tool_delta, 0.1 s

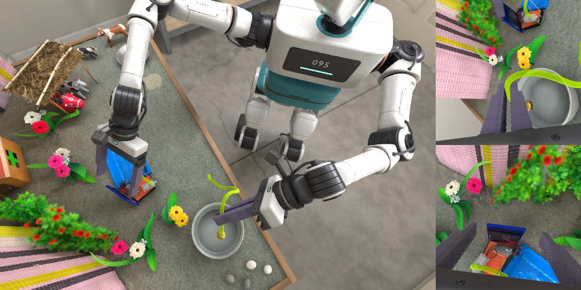R -290 638 143, -32 77 -56, -86 2 51, 110. L 12 579 38, -76 61 -22, 35 67 66, 7. Camera 782, 1 93 38, 100 -1 0

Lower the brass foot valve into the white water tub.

R500500500 L500500500500500500493
